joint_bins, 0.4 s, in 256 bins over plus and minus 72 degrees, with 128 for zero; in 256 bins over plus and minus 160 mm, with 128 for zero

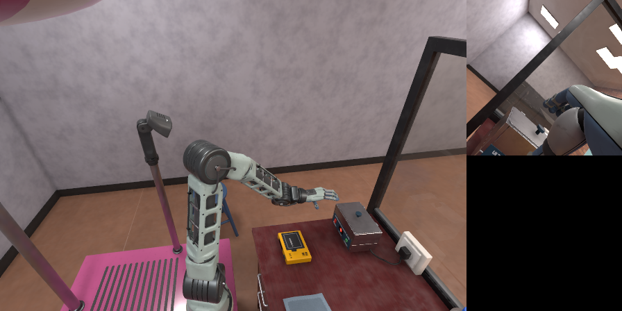R joints -74 10 -43 132 51 -44 -28, 799 152 171, 66 -7 -74, 74 -3 67, 80, tips 12 -7 104, 18 86 105, 3 85 105, -11 86 102, -24 85 87. Camera 353 -554 911, 6 84 -54, 99 -11 -5

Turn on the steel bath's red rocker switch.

128 123 128 129 128 131 125 252 128 128 128 128 128 128 128 128 128 128 128 128 128 128 128
